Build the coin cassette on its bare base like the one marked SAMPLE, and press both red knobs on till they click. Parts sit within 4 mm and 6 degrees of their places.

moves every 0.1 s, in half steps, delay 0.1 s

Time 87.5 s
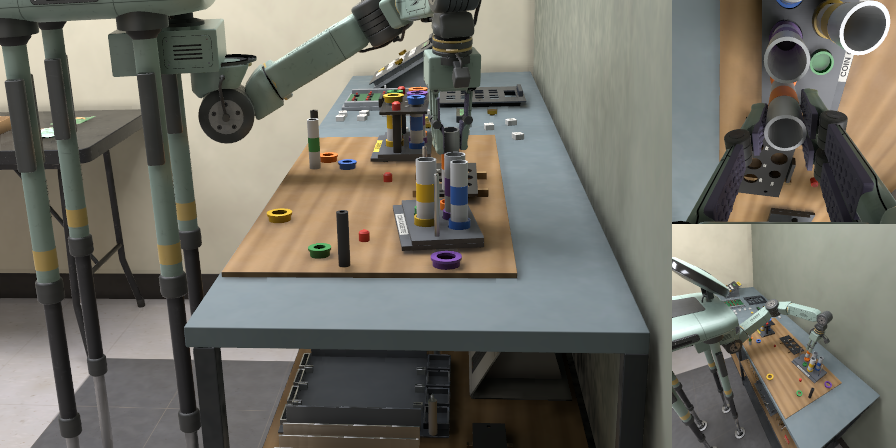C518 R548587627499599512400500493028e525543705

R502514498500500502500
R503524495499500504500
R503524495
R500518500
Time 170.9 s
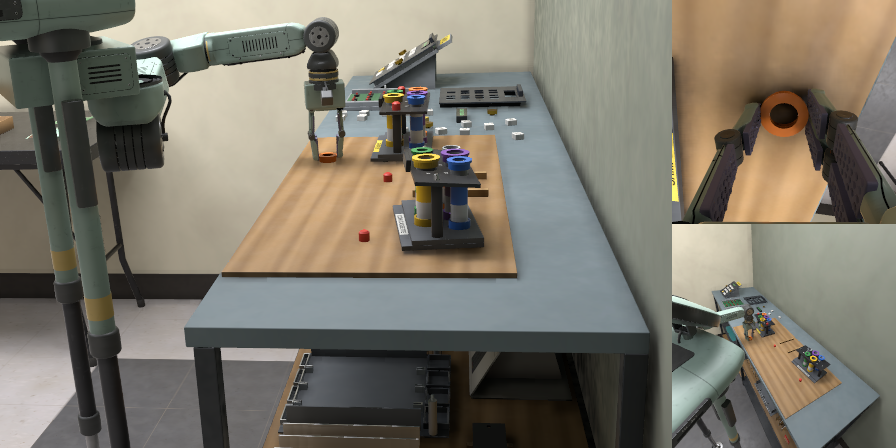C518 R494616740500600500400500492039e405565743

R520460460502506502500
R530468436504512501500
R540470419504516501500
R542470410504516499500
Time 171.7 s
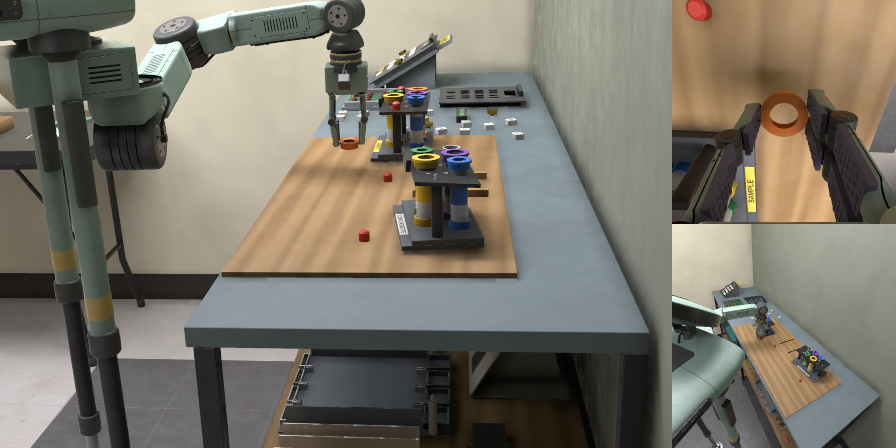C518 R509602711500600505401499511039e426554737

R545472412504516497500
R544472410504516497500
R544470410504518499500
R544470408504518499500
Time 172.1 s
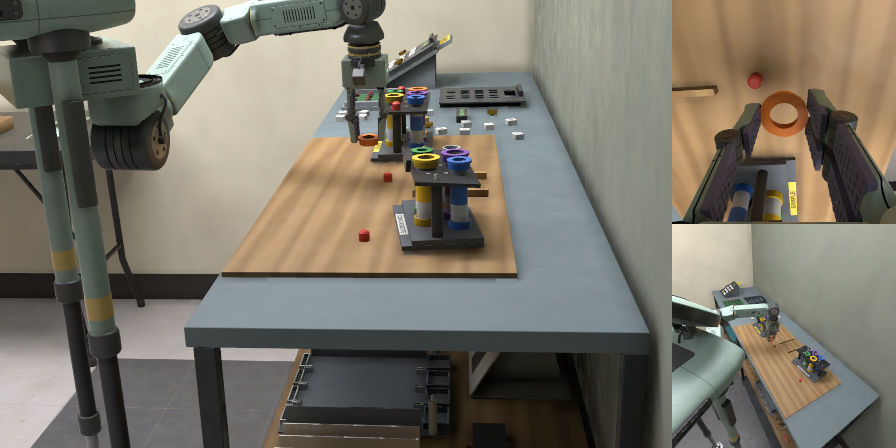C518 R518596691502600508403500523039e442549730

R544472410504516497500
R546472408504516497500
R546472408502516498500e579502447
R544472410504516497500e576508445
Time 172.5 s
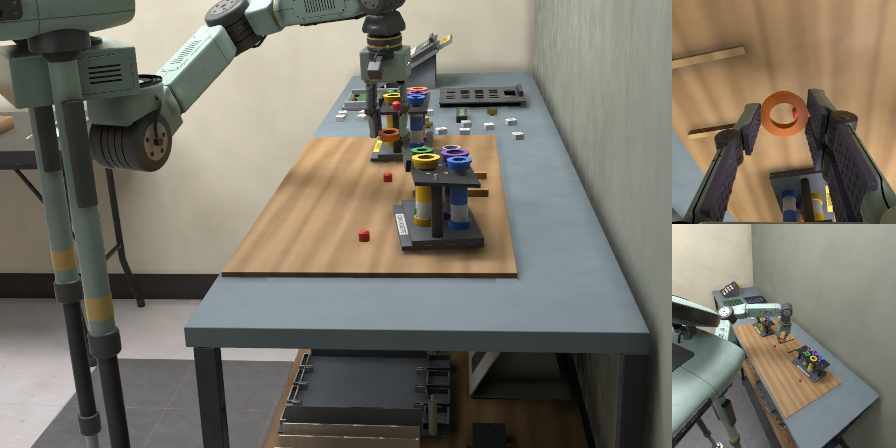C518 R527590672503599511406499535039e458546719

R544472410504516497500
R544470408504518497500
R544472408504518497500
R544472410503516495500
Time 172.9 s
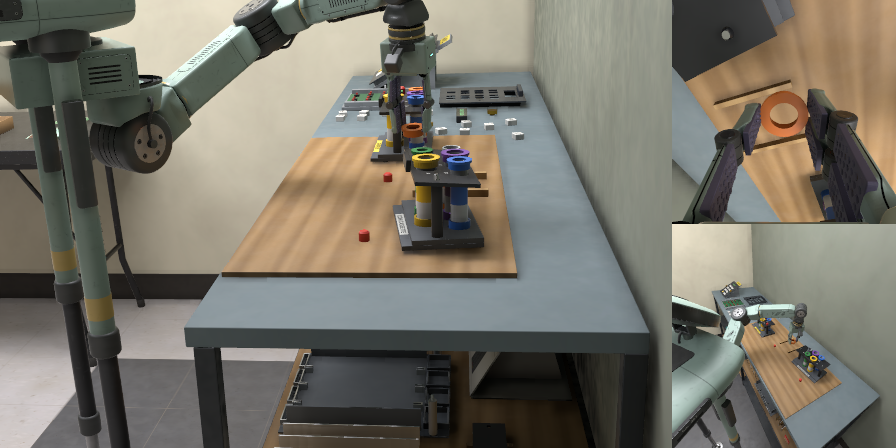C518 R536583652506599513411499546039e471544703

R543474414503516495500
R538476421503514495500
R530484436502512498500
R525492451502510498500
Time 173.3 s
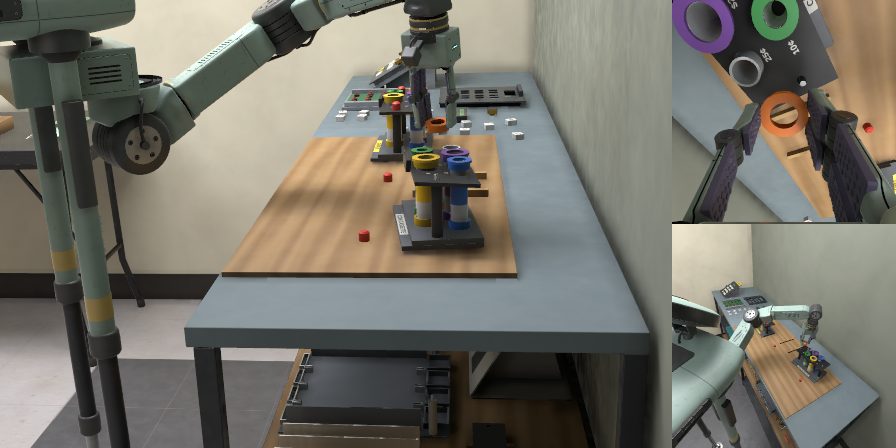C518 R544579636509599515416499554039e479543690

R516502471
R510508484500502498500
hold
hold
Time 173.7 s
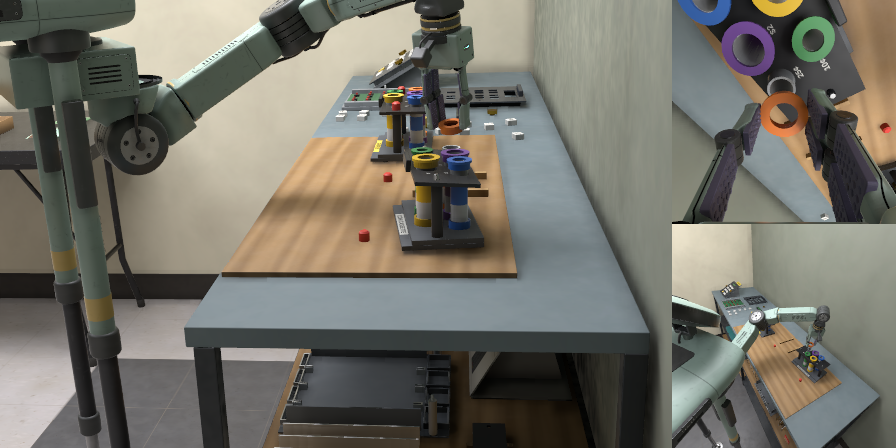C518 R548578629510598515419500558039e482543683

hold
R495514493
R492526487
R494526491
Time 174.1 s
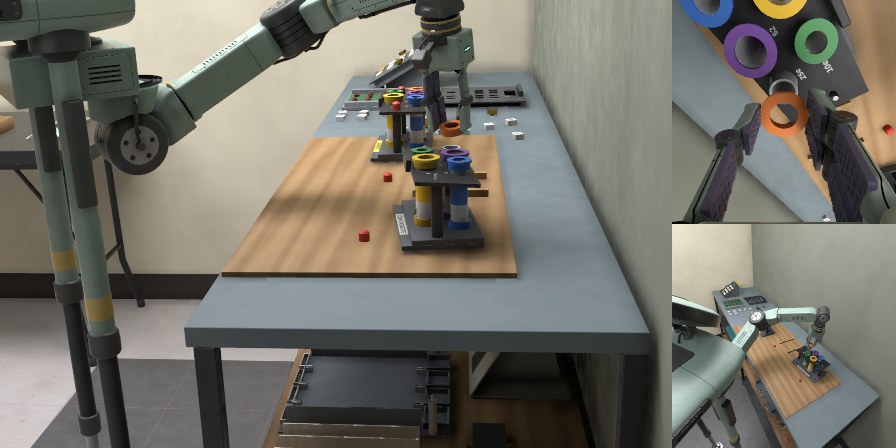C518 R547581628511598515419500558039e482544684

R497518496
R500510500
R500506502
R503504504
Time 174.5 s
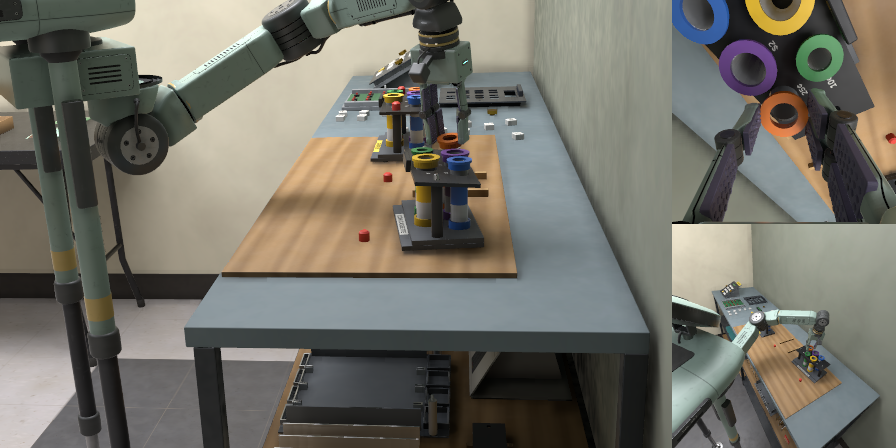C518 R547584627511598515419500558039e483545684

R503502506
R503502504498500502500
R502506502494500503500
R500508502489500508500
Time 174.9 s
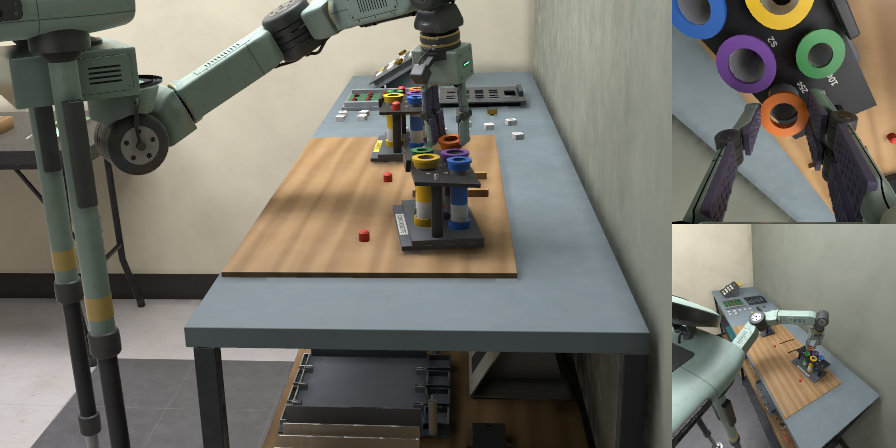C518 R547585628510598514419500558039e483546685

R500508502484500511500
R503508504482500513500
R503510504484500511500
hold
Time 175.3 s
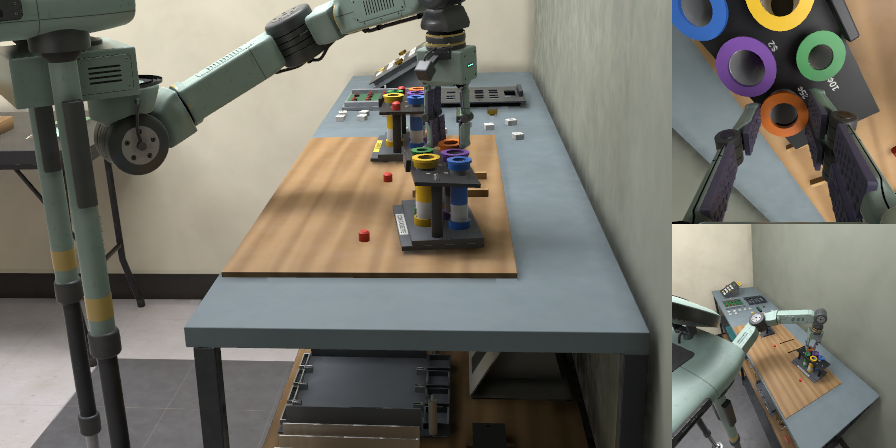C518 R548586628503600504419500558039e484549687

hold
hold
hold
R500500500500500502510
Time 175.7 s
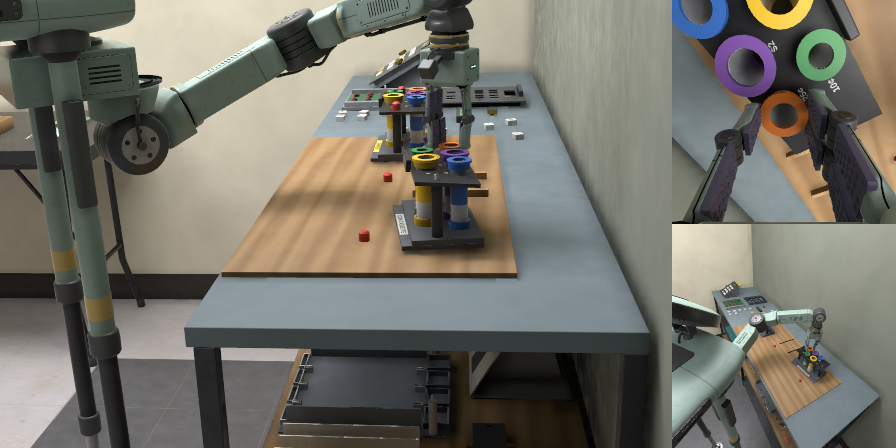C518 R548587628501600500419500558039e484551688

R500500500500500502507
hold
hold
R500496500
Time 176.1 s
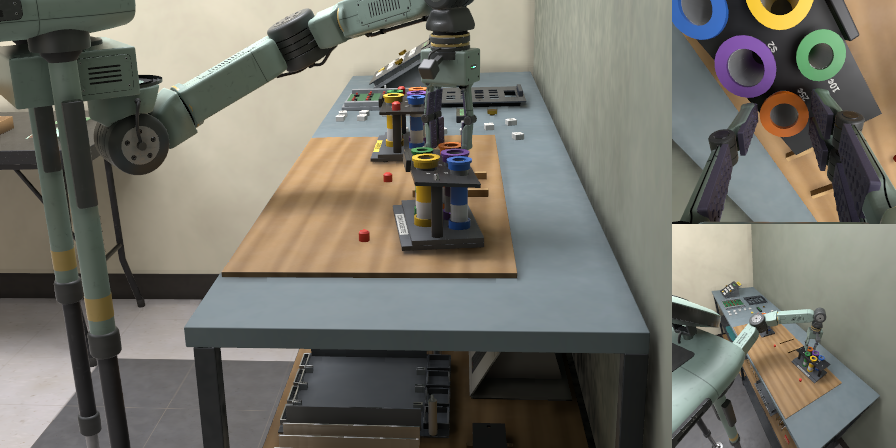C518 R548587628500600500419500558046e484551688

R500480502
R495464509500500500486
R486470539500498500500
R475490569500494500500
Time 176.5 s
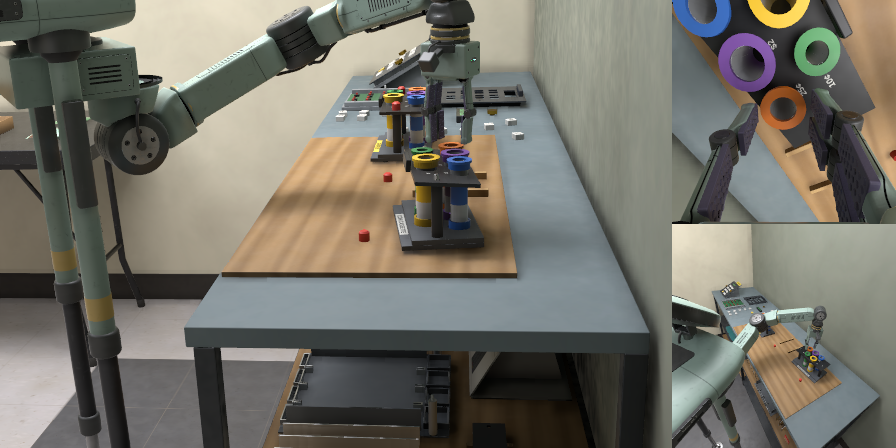C518 R547582630500600500419500558040e483549689

R468512590500492500500
R465526597500492500500
R463536599500494500500
R463540599500494500500
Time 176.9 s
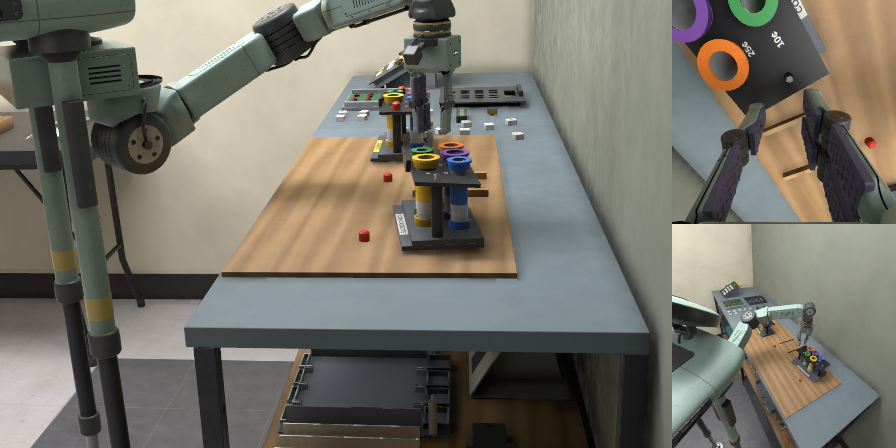C518 R541584646500600500416500554032e475550702

R465540597500492502500
R465540599500492502500
R465540597500492502500
R464538593500492502500
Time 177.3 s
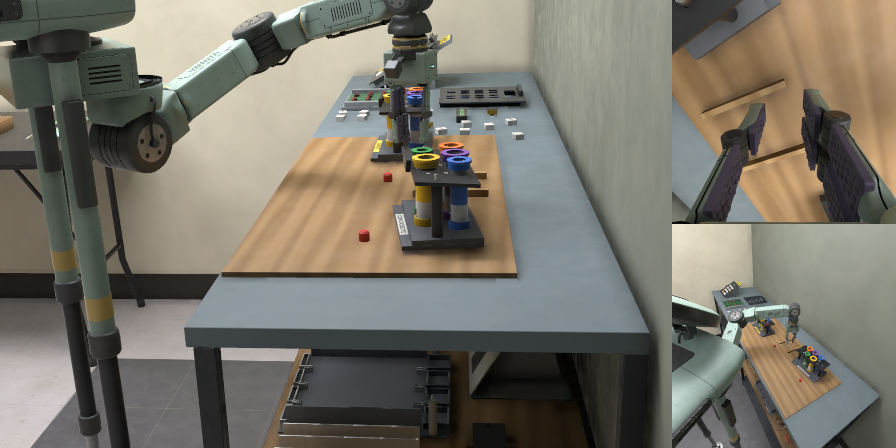C518 R534593668501600500413500550032e463555719

R466538589500494502500
R469536582500494500500
R476532567500494500500
R484530549
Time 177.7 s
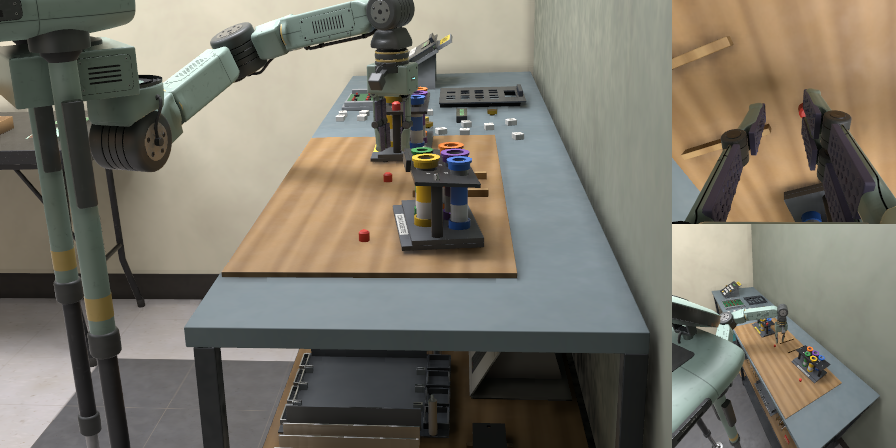C518 R527601687500600500411500545032e450560730

R491524530
R494516513
R497508505
hold
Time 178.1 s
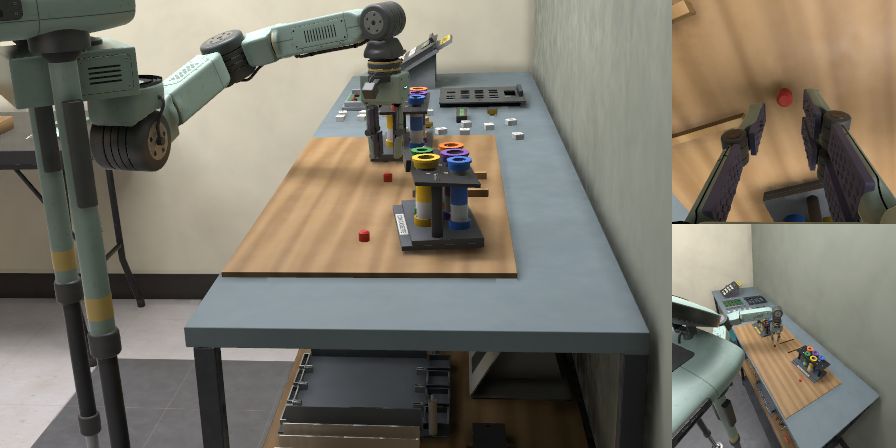C518 R524606694500600500410500544032e445564734

hold
hold
R502518500
R502536500
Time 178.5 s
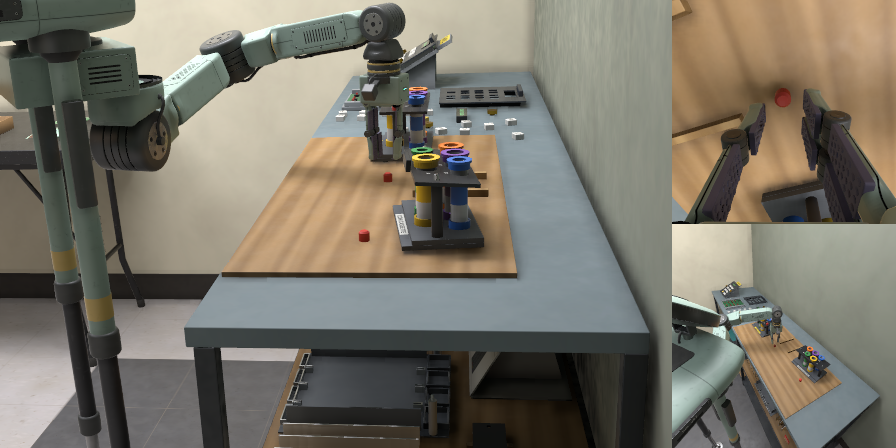C518 R524607694500600500410500544032e445564734

R500544500
R500540498500498500500
R500530498
R500518500500500500468
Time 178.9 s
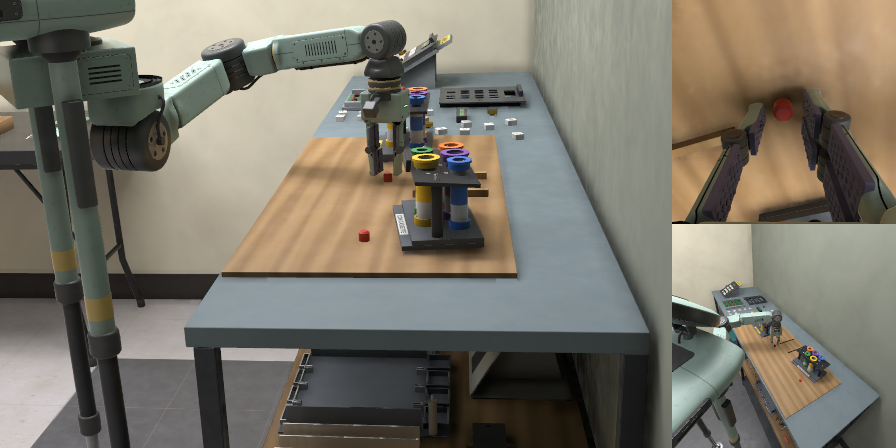C518 R524616694500600500410500543032e445568735

R500510500
R500506500
hold
hold
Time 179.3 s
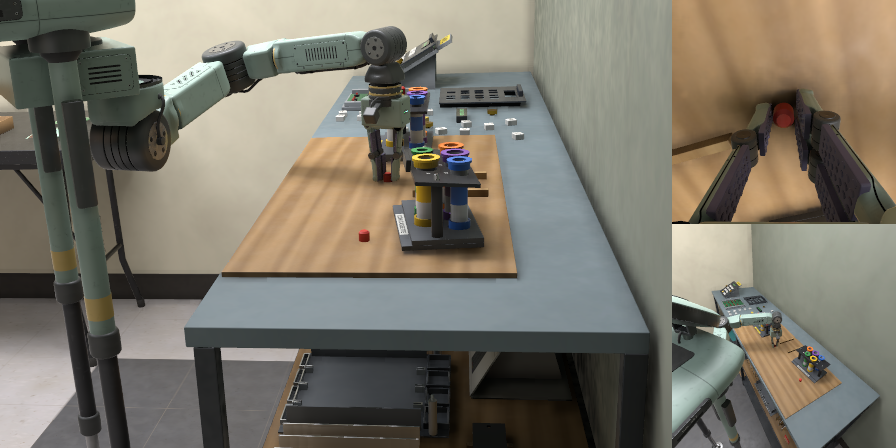C518 R524618694500600500410500543017e445569735

hold
hold
hold
R501480496
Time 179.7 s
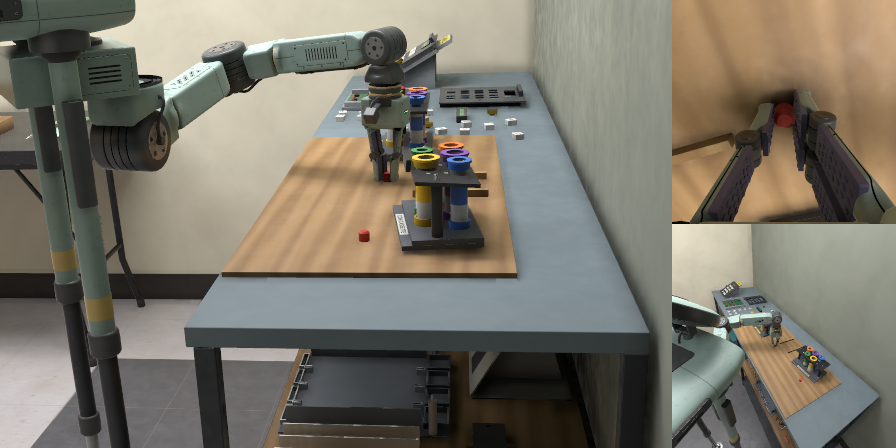C518 R524618694500600500410500543016e445569736

R504460485
R510450462
R518448438
R524444421
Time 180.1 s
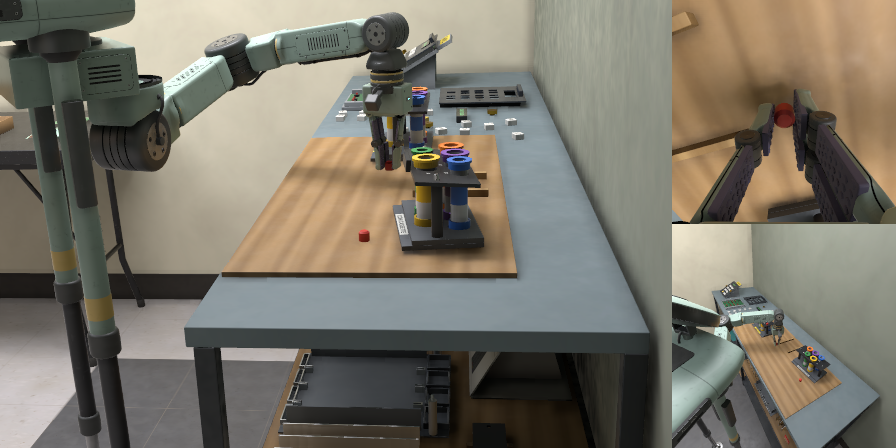C518 R526609688500600500410500543016e447565733

R525442415
R526440409
R526444411
R526444409
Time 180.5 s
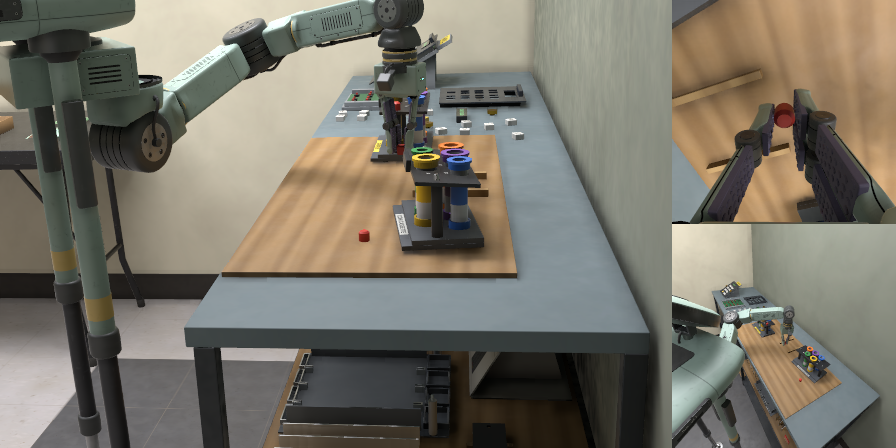C518 R531597670500600500410500543016e459558724

R526442411
R525444415
R522452424
R518462434
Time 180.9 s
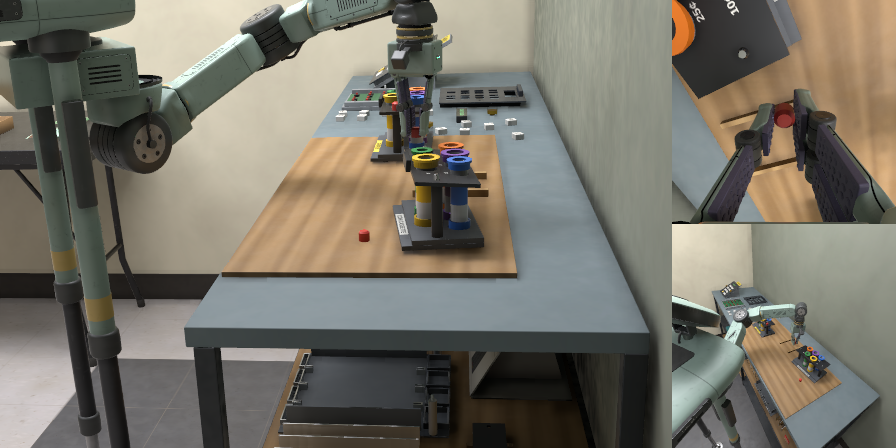C518 R536585652499600500410499543016e470550710

R514476449
R509490468
R505502483
R503506493
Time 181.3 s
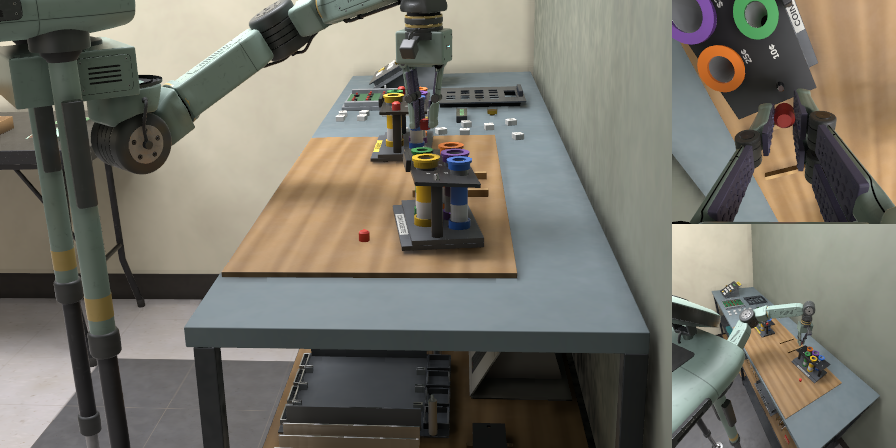C518 R539581642500600500410500543016e475547700

hold
hold
hold
R491494508502500500500
R478492516504500497500
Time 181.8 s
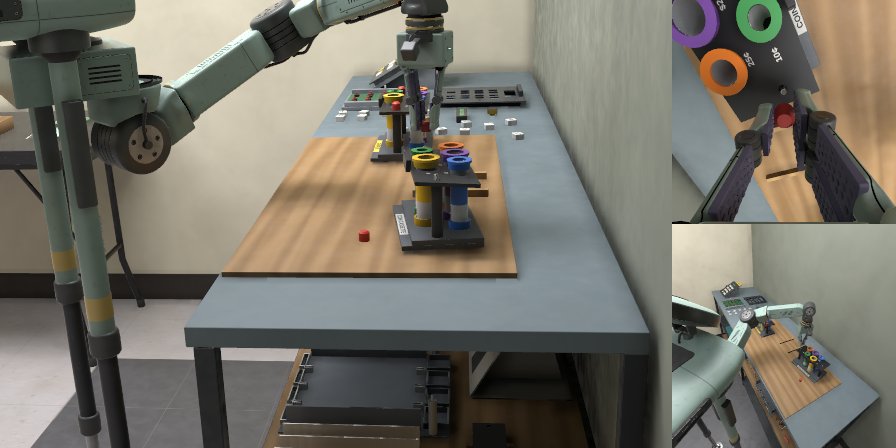C518 R539581641500600500410500543016e476547700

R462508526504500497500
R451532534506500497500
R448550539506500497500
R446560539508500497500
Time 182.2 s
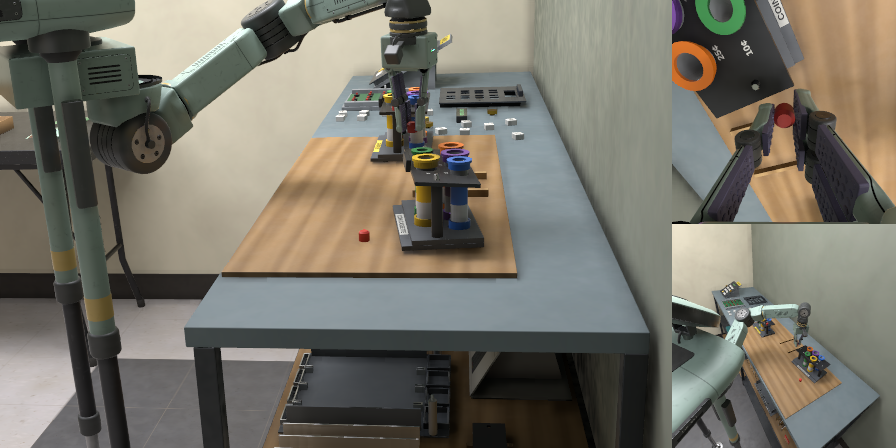C518 R532584647502600503410501543016e470547707

R451570534506500497500
R458576529506500497500
R464576526
R467568523504500499500
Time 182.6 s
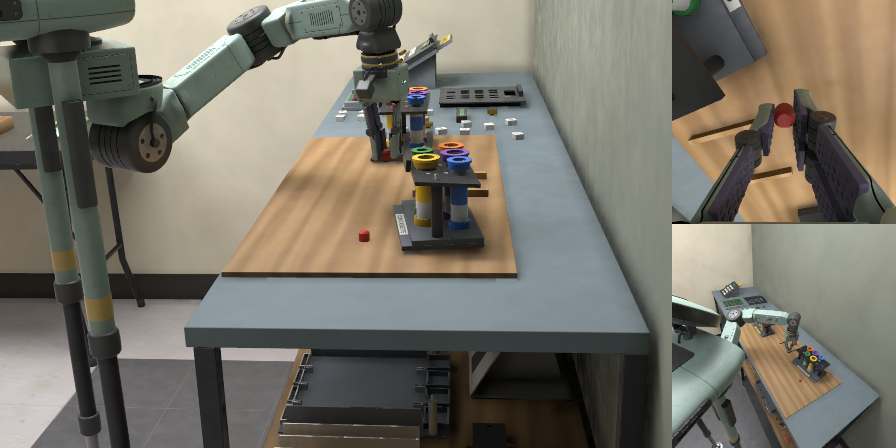C518 R520600655506599508410502544016e460553721

R475556518
R484546511502500500500
R491532506
R496516503502500500500
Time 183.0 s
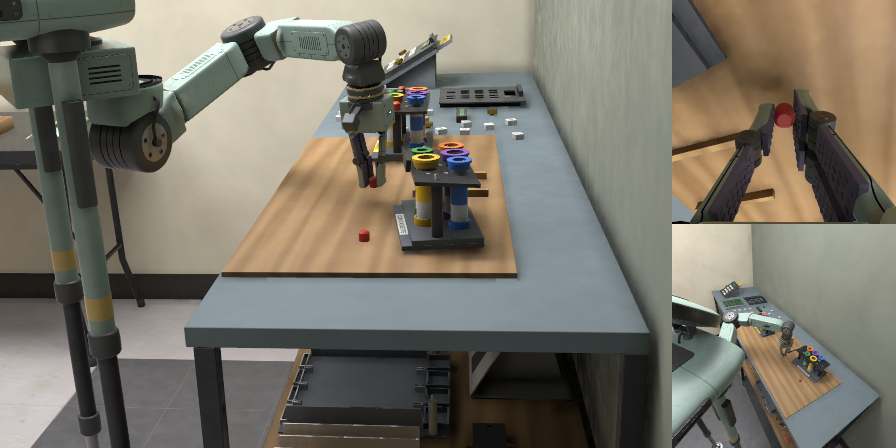C518 R516611658506599510410501543016e458557724

R498506502
hold
R500500500
hold
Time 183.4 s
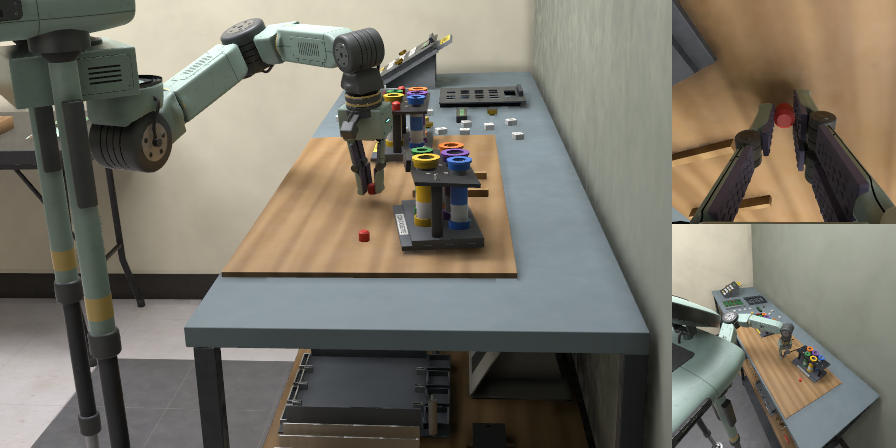C518 R515613659506599511410501543016e458557725

R500502500
R500508500
R500516500
R500514498
R500510500500500500512
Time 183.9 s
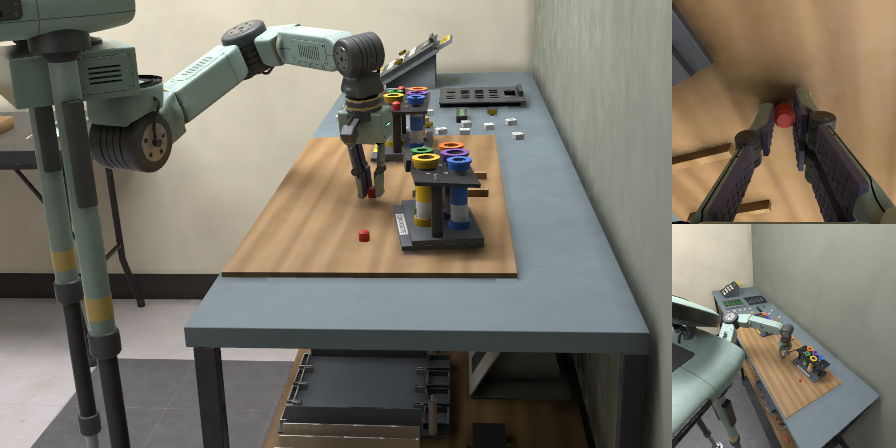C518 R515616658506599511410501543016e458559725

R500504500
hold
hold
hold
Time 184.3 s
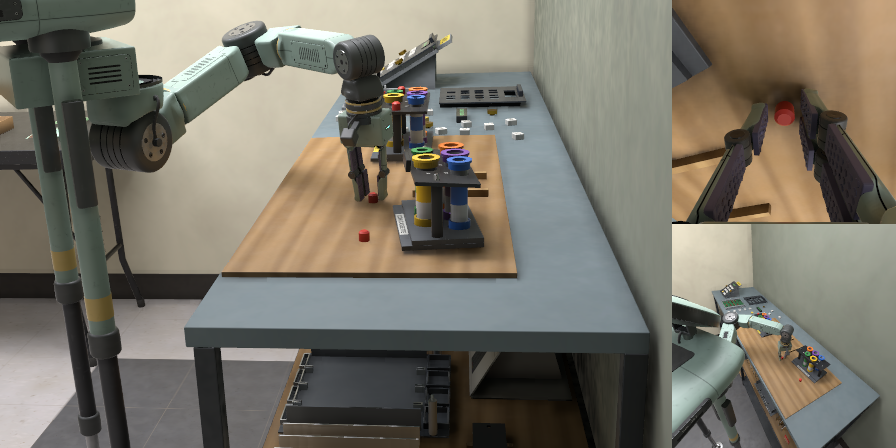C518 R515616658506599511410501543028e458559725

hold
R500486500
R500472500498500500504
R501458504492500503500
R501452506489500506500
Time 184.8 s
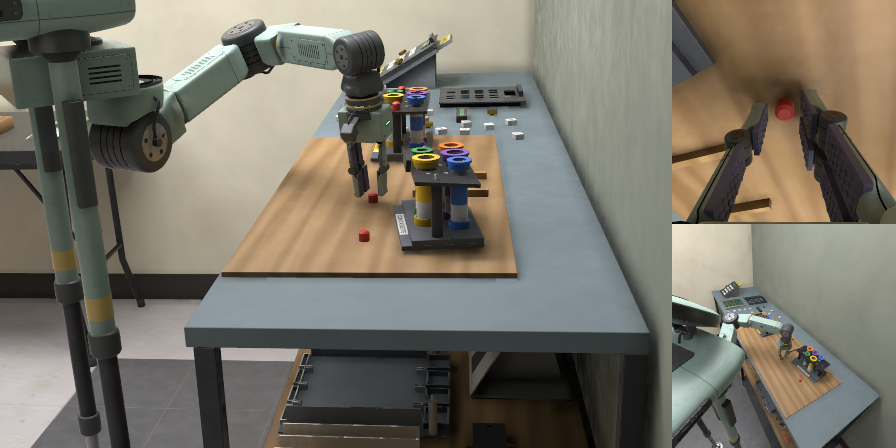C518 R515613658506599510410501543029e458558725

R503464506489500508500
R503484504489500508500
R501498504491500506500
R501504504
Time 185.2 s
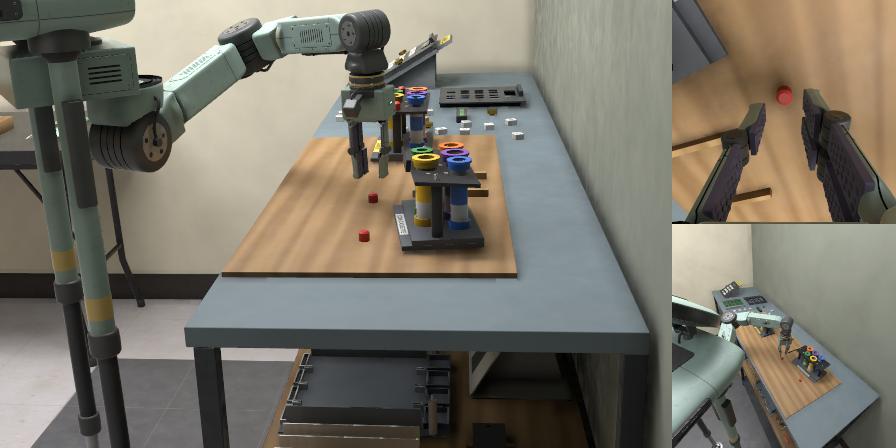C518 R516606659501600502410500544032e456558726

hold
hold
hold
R498518498
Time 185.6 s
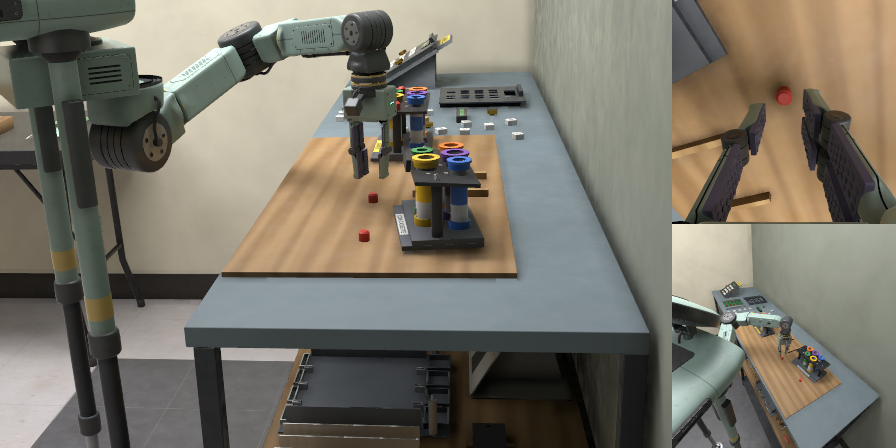C518 R516606660500600500410500543032e456559726

R497536496
R497544496
R500542498
R500530500
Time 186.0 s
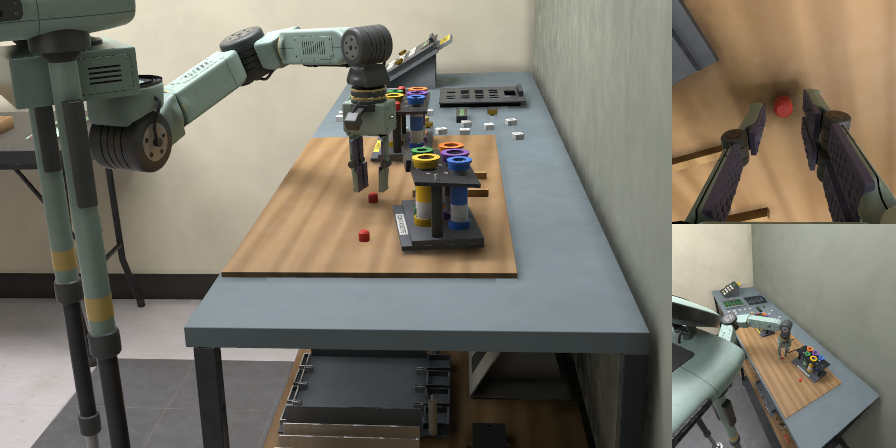C518 R515615659500600500410500543032e456563727

R500518500500500500468
R500510500
R500506500
hold
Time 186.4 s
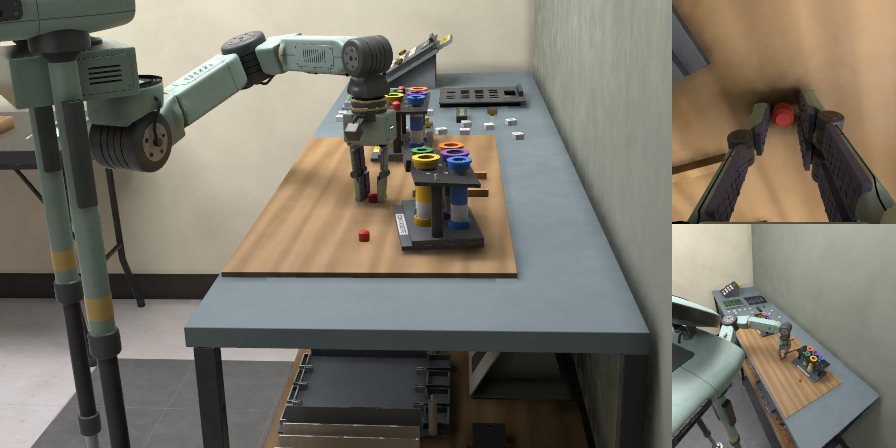C518 R515617659500600500410500543021e457564728

hold
R502482500
R506460497
R514440488
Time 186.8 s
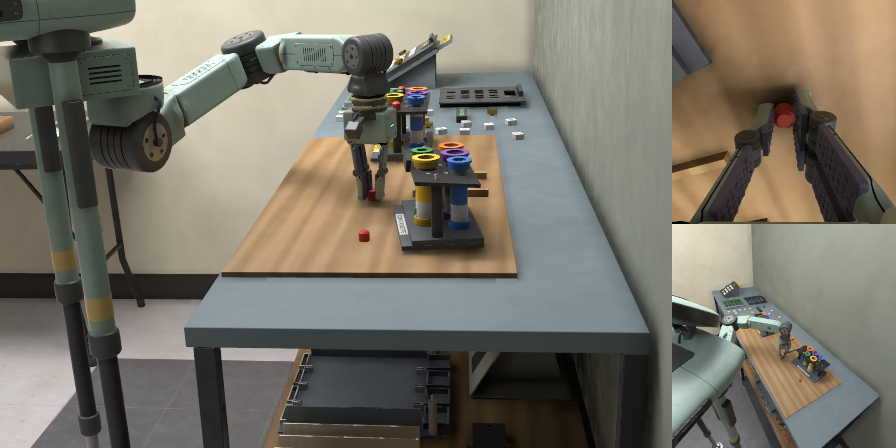C518 R516614659500600500410500543016e457562727

R523428482
R533420477
R538416472
R543416467
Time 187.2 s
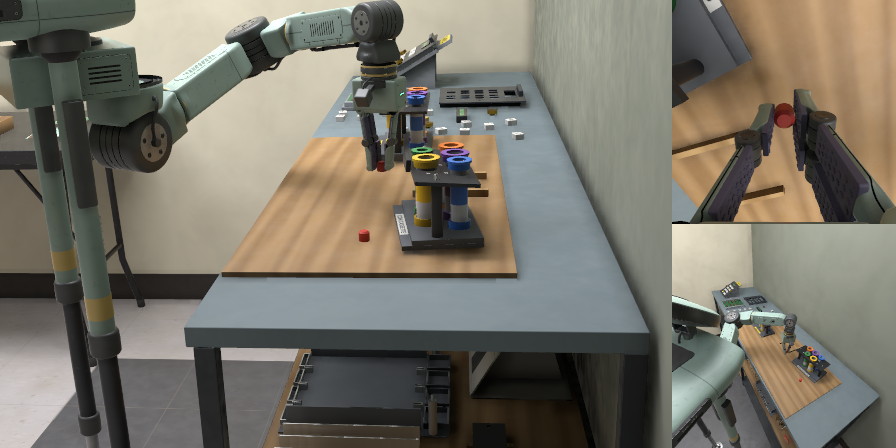C518 R521600655500600500410500543016e460557722

R547420464
R551438461
R554452459
R549468464
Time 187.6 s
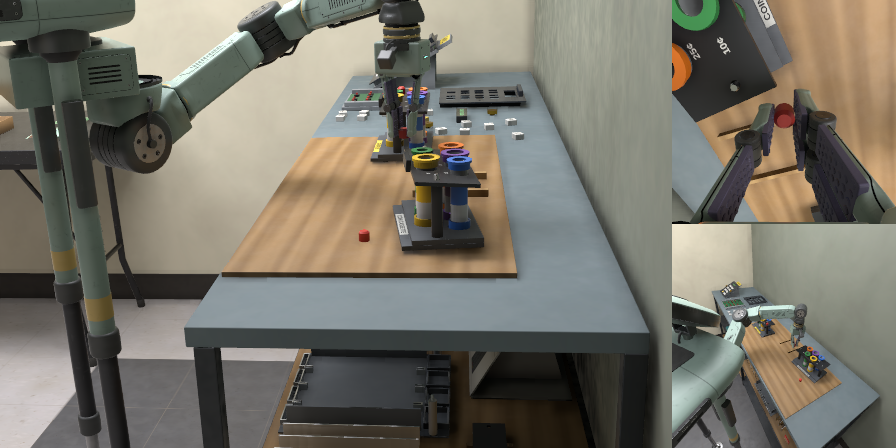C518 R531584647500600500410500543016e469549710

R540480471
R525494482
R513506490
R506506497
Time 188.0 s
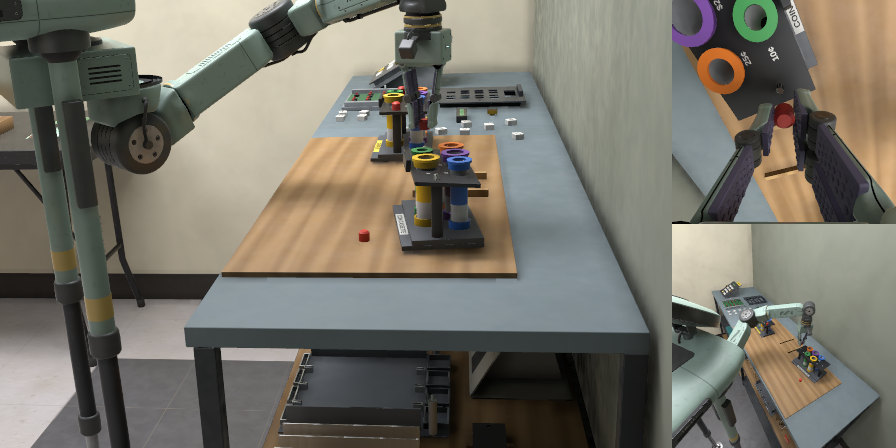C518 R538581642500600500410500543016e475547700

hold
hold
hold
R496516488498500500500
R493528481
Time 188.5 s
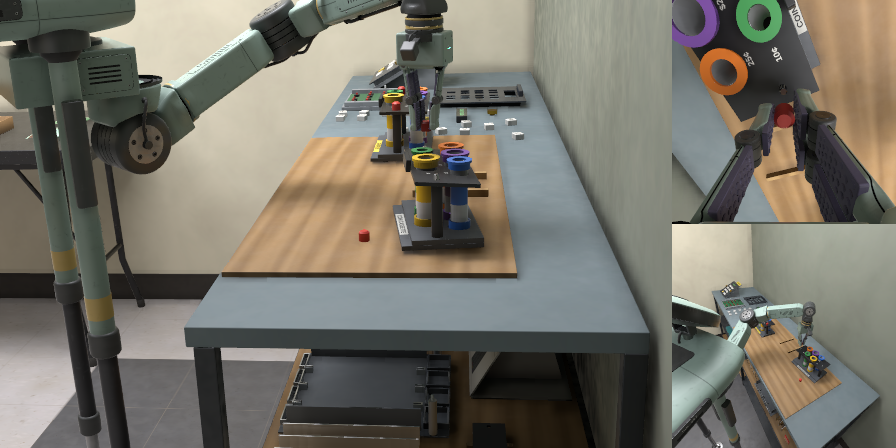C518 R539581642500600500410500543016e476547700

R494528485
R497520494
R500514500
R500510500
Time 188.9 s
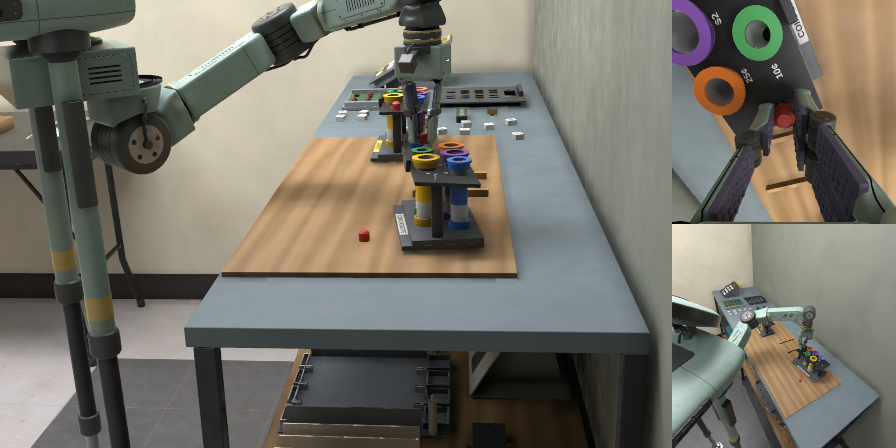C518 R538587639500600500410500543016e476550701

R500512500
R500516500
R500520500
R500520500
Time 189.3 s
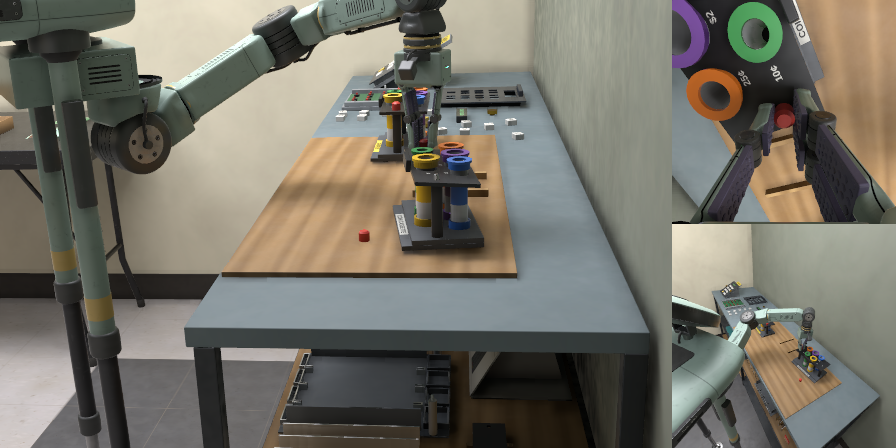C518 R538589639500600500410500543016e476551702

R500524500
R500528500
hold
hold
